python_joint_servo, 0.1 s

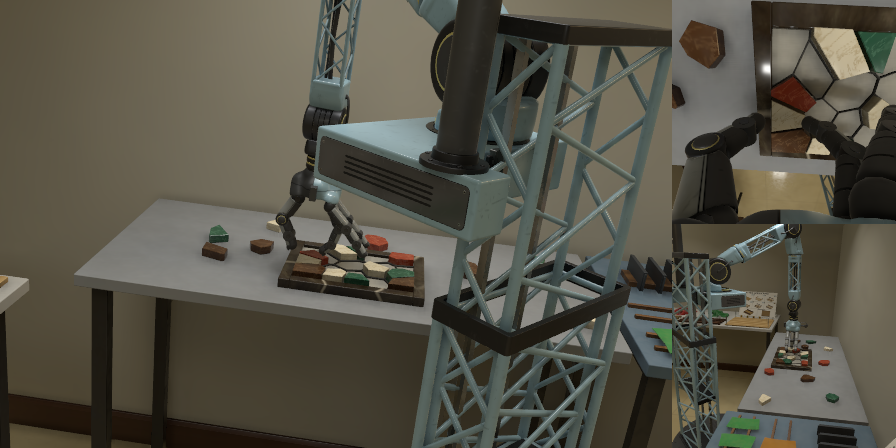R joints 14 55 0 122 43 2 81, 551 -115 70, 3 2 -100, -74 -67 -4, 49, tips 0 -38 176, 30 124 158, 0 35 178, -30 124 158. Torso joints 733. Base. Camera -647 968 681, 68 -66 -33, -67 -74 11
arm.servo_j([0.252, 0.959, 0.008, 2.137, 0.750, 0.030, 1.412])
arm.gripper.move(0.049)
arm.move_thumb(0.000, -0.038, 0.176)
arm.move_index(0.030, 0.124, 0.158)
arm.move_middle(0.000, 0.035, 0.178)
arm.move_ring(-0.030, 0.124, 0.158)
torso.move(0.733)
base.move(0.000, 0.000, 0.000)

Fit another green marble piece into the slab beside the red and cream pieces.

arm.servo_j([0.119, 0.965, -0.094, 2.043, 0.672, 0.150, 1.511])
arm.move_thumb(0.000, -0.037, 0.176)
arm.move_middle(0.000, 0.034, 0.178)
arm.move_ring(-0.030, 0.125, 0.156)
torso.move(0.732)
